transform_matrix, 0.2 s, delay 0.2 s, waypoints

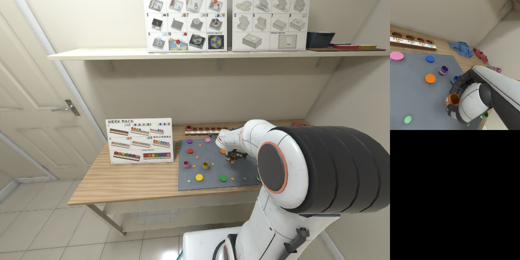R 528 -130 83, 0 -1 -100, 58 -82 1, 29, tips 21 42 176, 33 91 178, 8 92 177, -15 60 79, -31 60 72. Base. Camera 26 149 736, 77 -7 -63, -9 -100 0
matrix: 0.817 0.577 -0.002 0.528 0.577 -0.817 -0.009 -0.130 -0.007 0.007 -1.000 0.083; gripper: 0.029; thumb: 0.021 0.042 0.176; index: 0.033 0.091 0.178; middle: 0.008 0.092 0.177; ring: -0.015 0.060 0.079; little: -0.031 0.060 0.072
base: 0.000 0.000 0.000

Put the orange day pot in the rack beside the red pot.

matrix: 0.762 0.647 0.005 0.574 0.647 -0.762 -0.001 -0.105 0.003 0.004 -1.000 0.086; gripper: 0.014; thumb: 0.022 0.056 0.172; index: 0.033 0.086 0.176; middle: 0.008 0.085 0.174; ring: -0.015 0.060 0.080; little: -0.030 0.059 0.073
base: 0.000 0.000 -0.001
